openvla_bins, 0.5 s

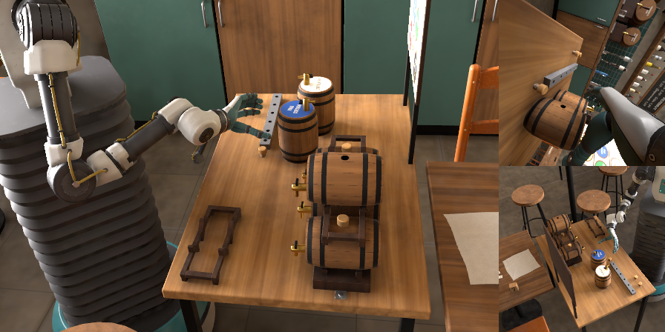R 38 -116 1450, 95 13 29, -17 -58 80, 96, tips 15 -21 118, 21 115 119, 4 116 120, -13 117 116, -28 113 95. Base. Camera 918, -10 -79 -60

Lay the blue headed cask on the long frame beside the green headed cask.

141 130 136 130 129 127 255 128 128 128 128 128 128 128 128 128 128 128 128 128 128 128 128 128 128
